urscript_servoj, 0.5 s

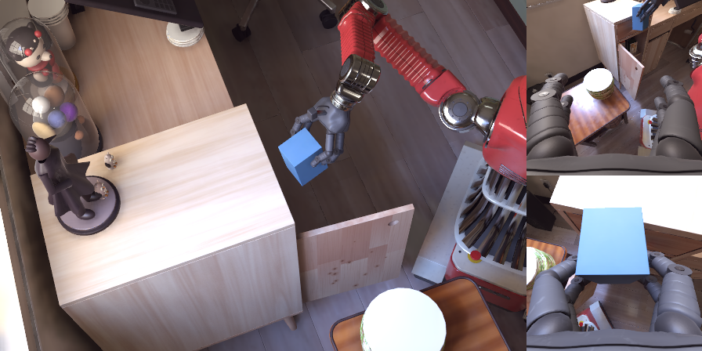R joints 85 118 -22 126 -81 89 -41, 407 -531 915, 53 -30 -80, -50 -87 0, 63, tips 18 -40 146, 18 39 146, -18 38 146, -18 -40 146. L joints 109 39 -19 121 -69 88 -81, 442 94 1031, 24 -85 -48, -97 -21 -12, 126, tips 18 74 147, 18 -74 147, -18 -74 147, -18 74 147. Torso joints 98. Camera 1232 -125 2511, -39 -26 -88, -43 90 -7
servoj([1.4858, 2.0570, -0.3778, 2.2020, -1.4184, 1.5528, -0.7212]) # right
rq_move(128) # right
set_thumb([0.018, -0.040, 0.146]) # right
set_index([0.018, 0.039, 0.146]) # right
set_middle([-0.018, 0.038, 0.146]) # right
set_ring([-0.018, -0.040, 0.146]) # right
servoj([1.9037, 0.6830, -0.3293, 2.1138, -1.2113, 1.5417, -1.4103]) # left
rq_move(0) # left
set_thumb([0.018, 0.074, 0.147]) # left
set_index([0.018, -0.074, 0.147]) # left
set_middle([-0.018, -0.074, 0.147]) # left
set_ring([-0.018, 0.074, 0.147]) # left
set_torso([0.098])

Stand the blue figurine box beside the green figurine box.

servoj([1.6590, 2.2283, -0.9099, 2.3864, -1.5922, 1.2594, -0.7159]) # right
rq_move(158) # right
set_thumb([0.018, -0.024, 0.144]) # right
set_index([0.018, 0.014, 0.141]) # right
set_middle([-0.018, 0.013, 0.140]) # right
set_ring([-0.018, -0.015, 0.142]) # right
servoj([1.9076, 0.6825, -0.3299, 2.1131, -1.2117, 1.5428, -1.4086]) # left
